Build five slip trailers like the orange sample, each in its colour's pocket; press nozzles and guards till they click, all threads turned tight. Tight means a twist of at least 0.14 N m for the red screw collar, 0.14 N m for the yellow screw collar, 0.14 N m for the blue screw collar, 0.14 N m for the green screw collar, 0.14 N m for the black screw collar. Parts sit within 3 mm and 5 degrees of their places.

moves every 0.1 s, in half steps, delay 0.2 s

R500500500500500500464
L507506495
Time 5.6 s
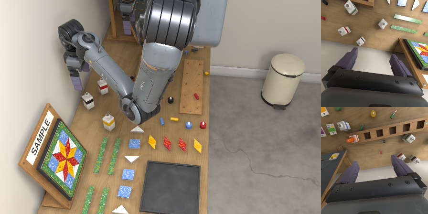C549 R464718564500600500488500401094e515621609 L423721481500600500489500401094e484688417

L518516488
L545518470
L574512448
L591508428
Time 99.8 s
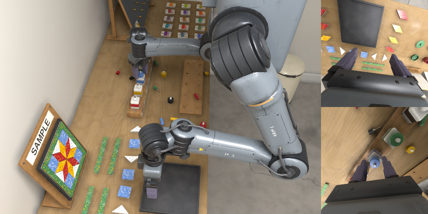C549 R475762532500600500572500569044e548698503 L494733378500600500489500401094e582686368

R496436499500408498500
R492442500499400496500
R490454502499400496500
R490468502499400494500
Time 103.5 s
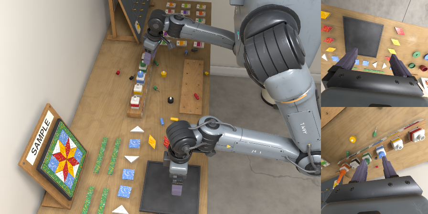C549 R486743536482598507459499409044e582698506 L512733380500600500489500401094e600686371

R539540540494476485500
R547568548496454484500
R552584551499430486500
R547584548501414487500
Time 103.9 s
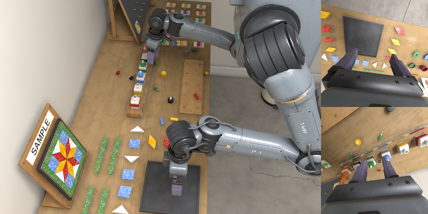C549 R491747542489599503467500406044e579698502 L512733380500600500489500401094e600686371

R536576539502416489500
R526564529501430494500
R514546517501456498500
R506528507502478500500
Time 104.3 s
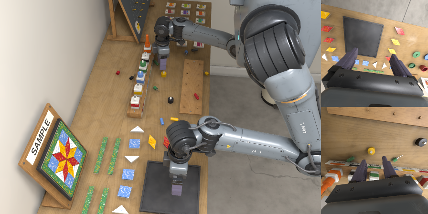C549 R501766552499600500525500403044e577698507 L512733380500600500489500401094e600686371

R502514501
R500504500500498500500
hold
hold
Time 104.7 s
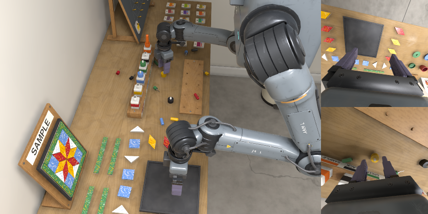C549 R503773554500600500547500411044e578698512 L512733380500600500489500401094e600686371

R500516500
R500534498
R500536500500502500500
R498530500
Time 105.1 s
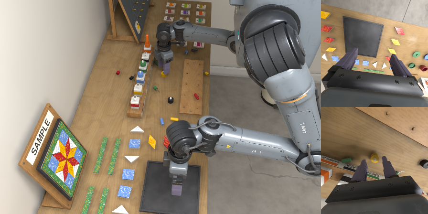C549 R503775554500600500547500412044e578698513 L512733380500600500489500401094e600686371

R498520500
R500512498
R500506500
hold
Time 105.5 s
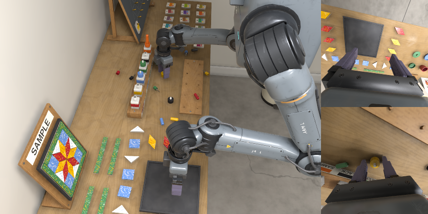C549 R503781554500600500546500411044e578698517 L512733380500600500489500401094e600686371

hold
hold
R500500500500500500460
R500500500500500500460
R500500500500500500460
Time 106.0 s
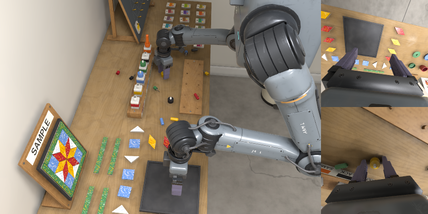C549 R503782554500600500546500411044e578698517 L512733380500600500489500401094e600686371

R500500500500500500460
hold
hold
R500496500
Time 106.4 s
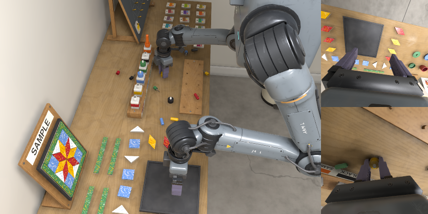C549 R503782554500600500546500411026e578698517 L512733380500600500489500401094e600686371

R500482500
R500462498500496500500
R493434489500482500500
R485414479498464500500
R476418469500436500500
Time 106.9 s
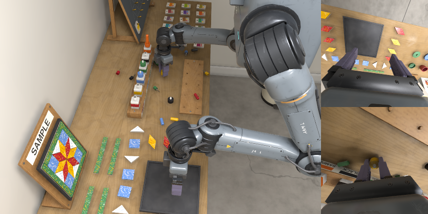C549 R503778554500600500547500412026e578698515 L512733380500600500489500401094e600686371

R470436460500414498500
R467456457500404498500
R464468453500404500500
R465478451500404500500
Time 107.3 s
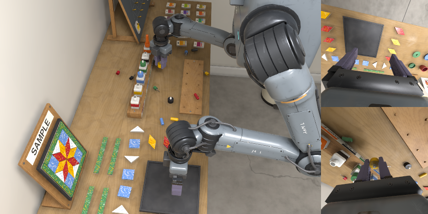C549 R498761547500600500582500442026e573698507 L512733380500600500489500401094e600686371

R463486451500404500500
R461494448500404498500
R455498443500406498500e474498502
R449500434498410500500e478498510
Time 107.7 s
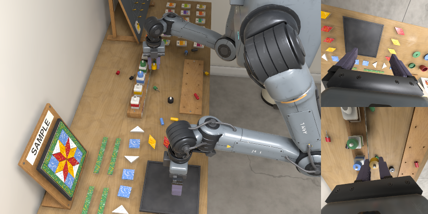C549 R490755537500600500599500514026e565698504 L512733380500600500489500401094e600686371

R447502426498420500500e470496513
R448502430500450500500e473496517
R457506443500482500500e478496518
R477512466e488498519
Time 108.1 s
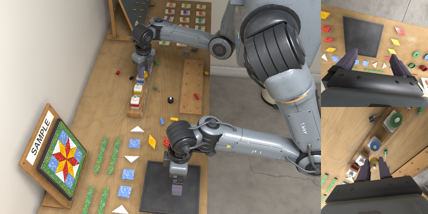C549 R479755522500600500568500574026e558697506 L512733380500600500489500401094e600686371

R494516491e499500521
R500512500e501500514
Re501500506
hold
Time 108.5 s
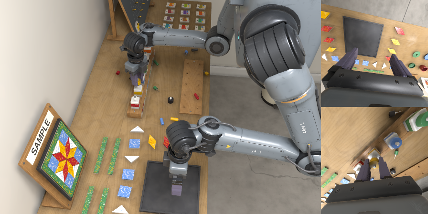C549 R473758514501600500561499579026e555696510 L512733380500600500489500401094e600686371

hold
hold
hold
R500502500
R500504502500500502500
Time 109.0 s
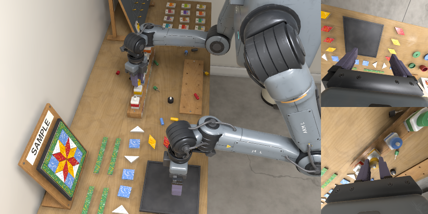C549 R473758514500600500562500579026e555696511 L512733380500600500489500401094e600686371

R500508502
R500510500
R500508500
R498506500
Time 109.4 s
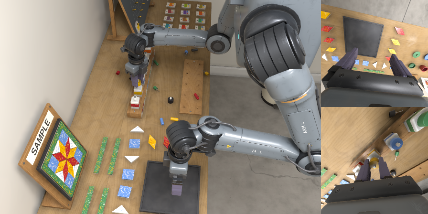C549 R473759514500600500561500579026e556696512 L512733380500600500489500401094e600686371

R500504500
R500502500
hold
hold
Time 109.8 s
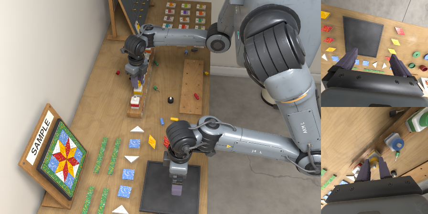C549 R473761514499600500562500579026e556696514 L512733380500600500489500401094e600686371

R500502500
R500506500
R500506500
R500504500500508500500
R500502500500548500500
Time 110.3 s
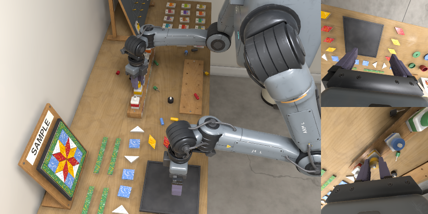C549 R473762514500600500561500579026e556696515 L512733380500600500489500401094e600686371

R500502502500592500500
R500504502500610500500
R500504500500612500500
R502504500500614500500
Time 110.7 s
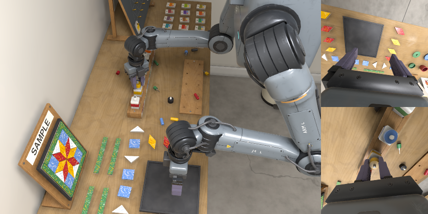C549 R473762514500600500591500542026e558697513 L512733380500600500489500401094e600686371

R502504500500614502500
R500504500500612500500
R500502500500612500500
R500502500500614500500
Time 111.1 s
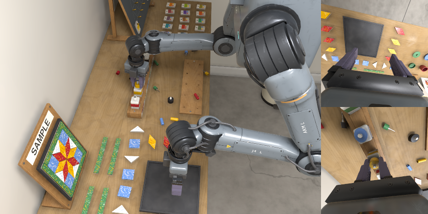C549 R473762514500600501591500458026e562698511 L512733380500600500489500401094e600686371

R500502500500614500500
R500502500500614500500
R500502500500614500500
R500502500500612500500
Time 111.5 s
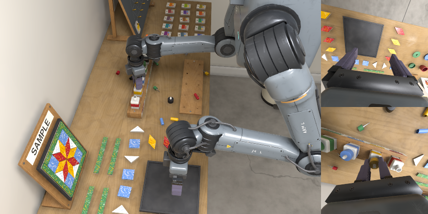C549 R473762514501600500526500403026e563698509 L512733380500600500489500401094e600686371

R500502500502612500500
R498502500502612500500
R498502500500612502500
R498502500500612502500
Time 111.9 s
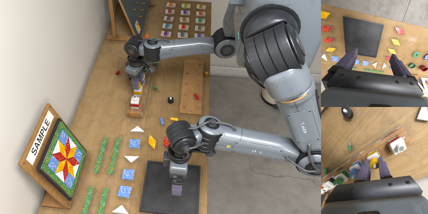C549 R473762514501600500442501418026e562698508 L512733380500600500489500401094e600686371

R498502500500612500500
R498502500500612500500
R499502502502610501500
R499502502502610500500
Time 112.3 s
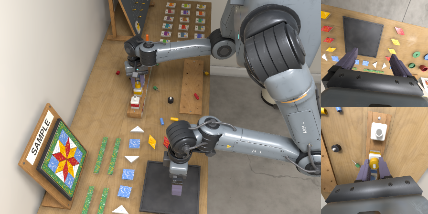C549 R473762514501600499400501492026e558697505 L512733380500600500489500401094e600686371

R500502502500612500500
R500502500500612500500e480494478
R500502500502610500500e496500493
R500502502500598500500e499500496
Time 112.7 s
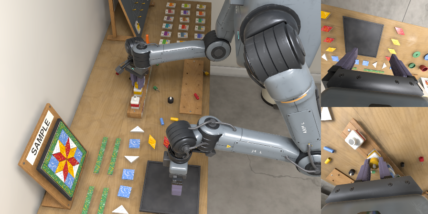C549 R473762514500600499429501571026e552695500 L512733380500600500489500401094e600686371

R500502502500578500500e501500496
R500502502502544500500
R500502502502514500500
hold
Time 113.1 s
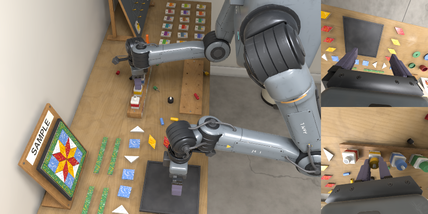C549 R473762514499600499488501599026e551695499 L512733380500600500489500401094e600686371

hold
R500502502500498500513
hold
hold
hold
